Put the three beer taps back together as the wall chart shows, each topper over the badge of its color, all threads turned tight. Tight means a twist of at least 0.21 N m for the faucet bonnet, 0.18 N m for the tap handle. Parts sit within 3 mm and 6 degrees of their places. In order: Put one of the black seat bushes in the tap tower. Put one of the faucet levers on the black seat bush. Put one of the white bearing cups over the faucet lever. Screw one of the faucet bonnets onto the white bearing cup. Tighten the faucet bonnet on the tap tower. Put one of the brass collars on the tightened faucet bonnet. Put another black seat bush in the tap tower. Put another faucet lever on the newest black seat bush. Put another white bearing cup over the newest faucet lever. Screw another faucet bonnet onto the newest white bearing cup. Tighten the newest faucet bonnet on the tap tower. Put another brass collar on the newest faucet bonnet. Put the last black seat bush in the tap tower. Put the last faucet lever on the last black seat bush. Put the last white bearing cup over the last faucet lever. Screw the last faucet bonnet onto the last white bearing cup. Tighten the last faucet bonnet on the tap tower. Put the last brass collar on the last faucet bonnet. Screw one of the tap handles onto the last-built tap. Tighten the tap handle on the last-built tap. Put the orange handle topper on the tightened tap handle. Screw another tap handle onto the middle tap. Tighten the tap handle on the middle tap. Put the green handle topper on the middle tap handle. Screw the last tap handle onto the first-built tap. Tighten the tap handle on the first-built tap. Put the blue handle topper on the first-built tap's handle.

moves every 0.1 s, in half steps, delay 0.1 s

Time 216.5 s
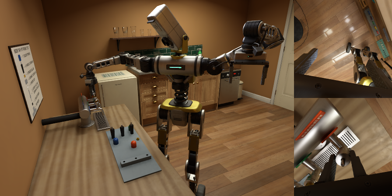C520 R385614601500600500514500599030e450551630 L602560445500600500409500541110e653518494

R502500501500508500500
R502500501500550500500e498500499
R502500501501594498500
R500500500500612500500e498498499
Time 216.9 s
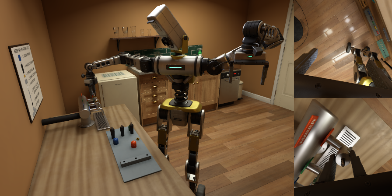C520 R385614601500600500539500592030e450551630 L602560445500600500409500541110e653518494

R500500500500616500500
R500500500500618500500e498500499
R500500500500618500500
R500500500500618500500e498500499
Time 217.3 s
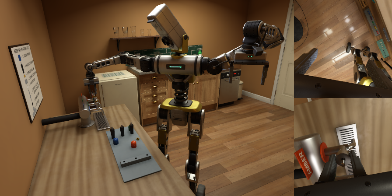C520 R385614601500600500598500518030e450550630 L602560445500600500409500541110e653517494

R500500500500618500500
R498500499500618500500
R498500499500618500500e500500500
R498500499498618499500
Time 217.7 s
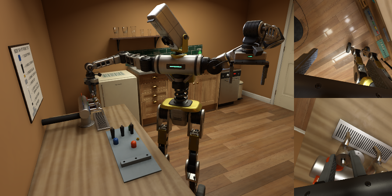C520 R385614601500600500575500434030e450549630 L602560445500600500409500541110e654517494

R498500499498618499500
R498500499500618500500e499494497
R497500501500618500500
R497500501500618500500e502500501
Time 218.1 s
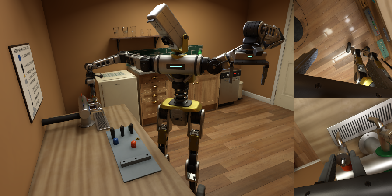C520 R385614601500600500496500400030e450548629 L602560445500600500409500541110e653517494

R497500501500618500500
R497500501500618500500
R497500501500618500500e500496500
R497500503500618500500
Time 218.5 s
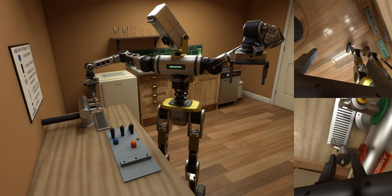C520 R385614600500600500420500441030e450547629 L602560445500600500409500541110e654517494

R497500503500618500500
R499500504500618500500e497494497
R499500504500618500500
R499500504501618498500e497494497
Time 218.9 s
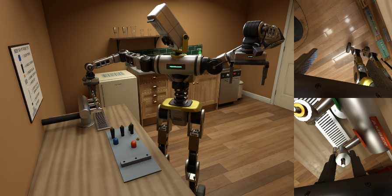C520 R385614600500600499401500514030e450545629 L602560445500600500409500541110e653517494

R499500502501610498500
R499500502500568500500
R501500503500524500500
hold
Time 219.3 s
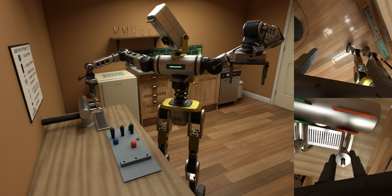C520 R385614600500600500429500571030e450544628 L602560445500600500409500541110e653517494

hold
R501500503500500500510
R499500502500500500508
Re501510503
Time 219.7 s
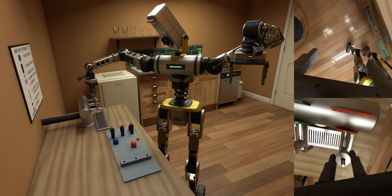C520 R385614601500600500430500571038e450543628 L602560445500600500409500541110e653517494

hold
R500500500501490498500
R502500501501450498500
R501500498500406500500
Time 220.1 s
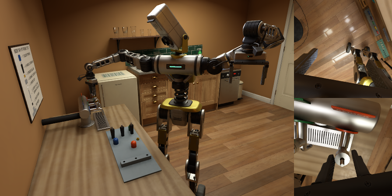C520 R385614601500600500419500559038e449545628 L602560445500600500409500541110e653517494

R500500500499386502500e503506503
R500500500500382500500
R500500500500382500500e503510503
R500500500500382500500
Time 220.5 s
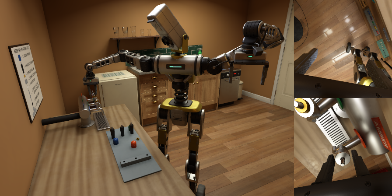C520 R385614601500600500401500486038e450545629 L602560445500600500409500541110e653517494

R500500500500384500500e503510503
R500500500500384500500
R500500500500382500500
R500502500500382500500e500504500
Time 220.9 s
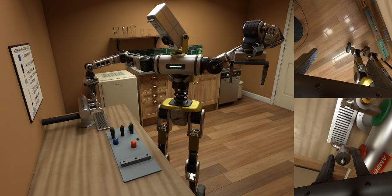C520 R385614601500600500459500409038e450547629 L602560445500600500409500541110e654517494

R500500500500382500500
R500500500500382500500e503512503
R500500500500382500500
R500500500500384500500
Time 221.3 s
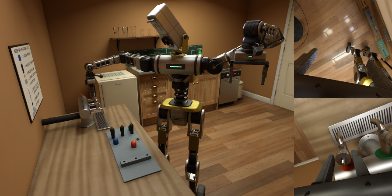C520 R385614601500600500546500411038e450549629 L602559445500600500409500541110e654517494

R500500500500384500500e500502500
R500500500498382499500
R500500500498382499500e500506500
R500500500500382500500
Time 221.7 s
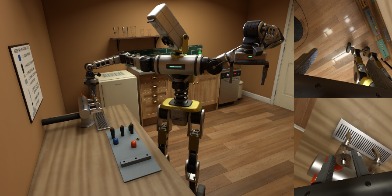C520 R385615601500600500598500479038e450549629 L602560445500600500409500541110e653517494

R500500500500382500500e503510503
R500498500500382500500
R500502500500384500500
R500502500500384500500e502506501
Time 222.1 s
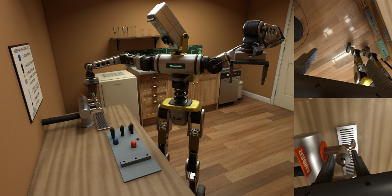C520 R385615601500600500578500563038e450550630 L602560445500600500409500541110e654517494

R500500500500382500500
R500498500500390500500
R500498500500432500500
R500500500500476500500
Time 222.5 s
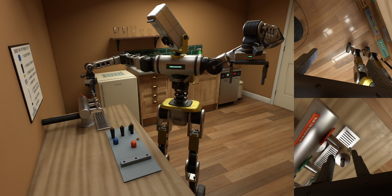C520 R385614601500600500515500599038e450550630 L602559445500600500409500541110e653517494

Re500506500
hold
hold
R500500500500500500462
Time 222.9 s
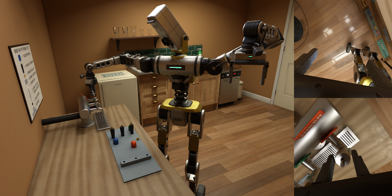C520 R385614601500600500513500599038e450551630 L602559445500600500409500541110e653518494

hold
hold
hold
R500500500500510500500
R500500500500550500500
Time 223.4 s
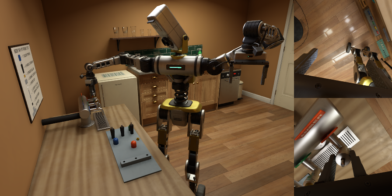C520 R385614601500600500514500599031e450551630 L602560445500600500409500541110e653518494

R500500500500594500500e498498499
R500500500500614500500
R500500500500616500500e498498499
R500500500500616500500
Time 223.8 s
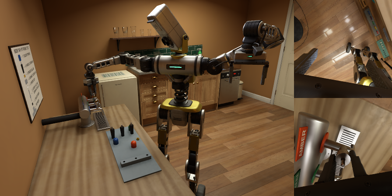C520 R385614601500600500574500567031e450550630 L602560445500600500409500541110e653517494

R500500500500618500500e498500499
R500500500500618500500
R500500500500618500500e498500499
R500500500500618500500
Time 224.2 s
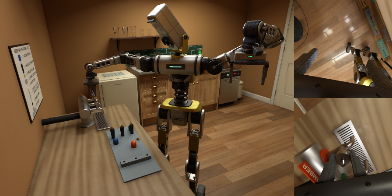C520 R385614601500600500599500484031e450550630 L602560445500600500409500541110e653517494

R498500499500618500500
R498500499500618500500e500500500
R498500499500618500500
R497500501500618500500
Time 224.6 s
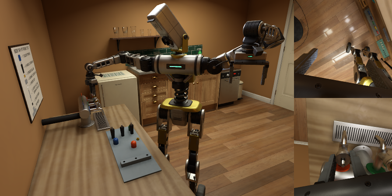C520 R385615601500600500550500413031e450549630 L602560445500600500409500541110e654517494

R497500501500618500500e497494497
R497500501500618500500
R497500501500618500500e502500501
R497500501500618500500
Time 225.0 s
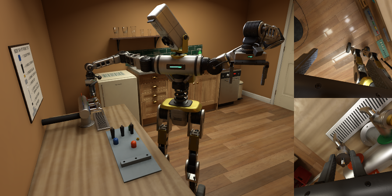C520 R385615601500600500463500407031e450548629 L602560445500600500409500541110e653517494

R497500501500618500500
R497500501500618500500e499494497
R497500501500618500500
R499500502500618500500e500496500
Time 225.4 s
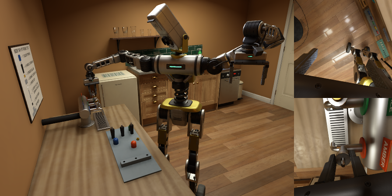C520 R385615601500600500404500470031e450546629 L602560445500600500409500541110e653518494

R499500502500618500500
R499500502500618500500e500496500
R499500502500608500500
R499500502500568500500
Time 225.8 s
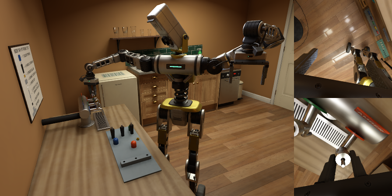C520 R385615601500600500417500555031e450545629 L602560445500600500409500541110e653517494

hold
R499500502500504500500
hold
R499500502500500500510
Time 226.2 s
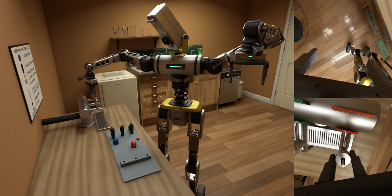C520 R385615601500600500429500571031e450545628 L602560445500600500409500541110e653517494

R499500502500500500508
hold
hold
R501500498500490500500
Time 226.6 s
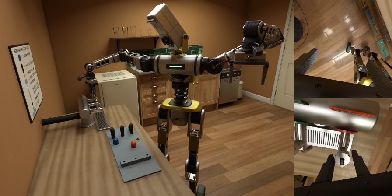C520 R385615601500600500430500571039e450544629 L602560445500600500409500541110e653517494

R500500500500452500500
R500500500500412500500e503510503
R500500500500394500500
R500500500500390500500
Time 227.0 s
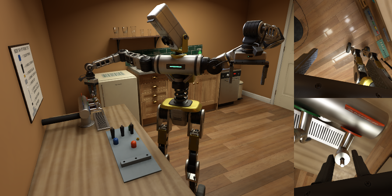C520 R385615601500600500406500533039e450546629 L602560445500600500409500541110e653517494

R500500500500390500500e498504499
R501500498500390500500
R500500500500390500500e503512503
R500500500500390500500
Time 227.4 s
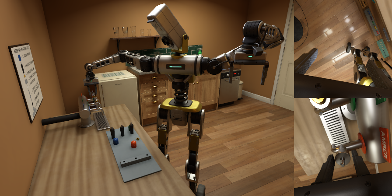C520 R385615601500600500412500452039e450547629 L602560445500600500409500541110e653517494

R500500500500390500500
R500500500500390500500e500502500
R500500500499390502500
R500500500499390502500e503508503
